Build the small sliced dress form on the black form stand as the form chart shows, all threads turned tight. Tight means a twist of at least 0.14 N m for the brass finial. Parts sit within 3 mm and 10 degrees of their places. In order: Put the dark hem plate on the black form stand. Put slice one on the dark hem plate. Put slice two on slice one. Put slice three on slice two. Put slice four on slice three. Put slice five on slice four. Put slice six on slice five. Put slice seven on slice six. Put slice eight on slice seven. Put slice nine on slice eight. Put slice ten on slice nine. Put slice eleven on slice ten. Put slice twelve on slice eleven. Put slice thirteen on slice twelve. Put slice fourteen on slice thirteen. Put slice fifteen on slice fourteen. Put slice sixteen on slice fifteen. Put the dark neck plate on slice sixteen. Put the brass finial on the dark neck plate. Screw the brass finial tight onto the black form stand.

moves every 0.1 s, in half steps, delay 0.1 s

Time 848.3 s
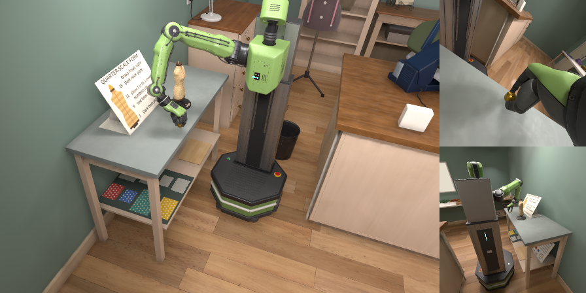C539 R466746592508600500596492474011t515528624i516563625m507545563r490542556e453643636

hold
R500496500
R500486500e501486498
R500476500e501476498
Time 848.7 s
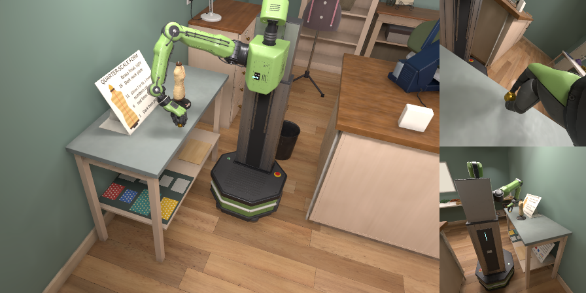C539 R466745592508600500596492474011t515528624i516563625m507545563r490542556e453643636

R502468501e501466498
R502462501e501462498
R500454500e500456500
R500446500e500452500
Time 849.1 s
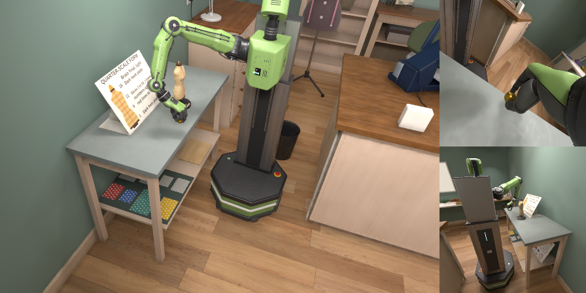C539 R466737592508600500596492474011t515528624i516563625m507545563r490542556e453635636

R500442500e502450501
R500444500e500450500
R501448503e500452500
R501452503e500454500
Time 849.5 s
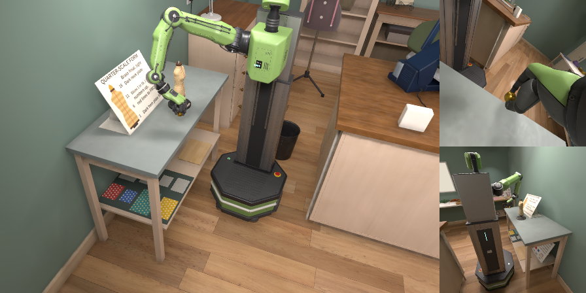C539 R466726592509600500596492474011t515528624i516563625m507545563r490542556e453624636

R501450503e500454500
R501450503e501452498
R501450503e501452498
R501452503e501454498
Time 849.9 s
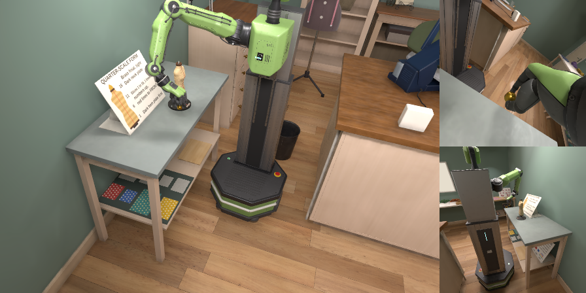C539 R466716592509600500596491474011t515528624i516563625m507545563r490542556e453614636

R499450502e501454498
R499450502e501452498
R501450503e501452498
R501452503e501452498
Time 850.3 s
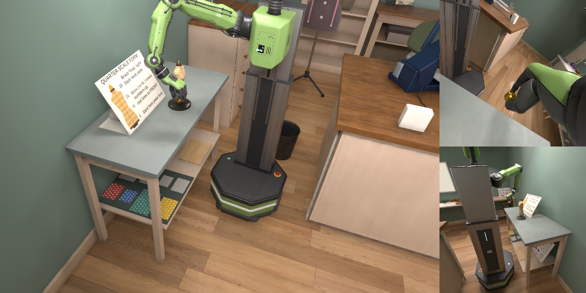C539 R466706592509600500596491474011t515528624i516563625m507545563r490542556e453604636

R501452503e501454498
R501452503e501454498
R501450503e500452500
R501450503e500452500
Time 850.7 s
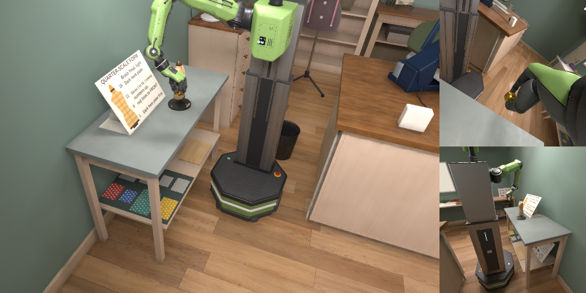C539 R466696592509600500596491474011t515528624i516563625m507545563r490542556e453594636

R500450500t502511498m500500499r499501499e501452498
R500450500e501452498
R501450503e501452498
R501450503e500454500
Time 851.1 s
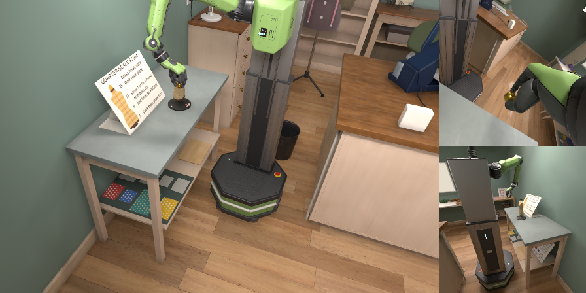C539 R466686592509600500596492474011t516528624i516563625m507545563r489543556e453584636

R501452503e501454498
R501456503e501454498
R501464503e500458496
R500474500e499470497
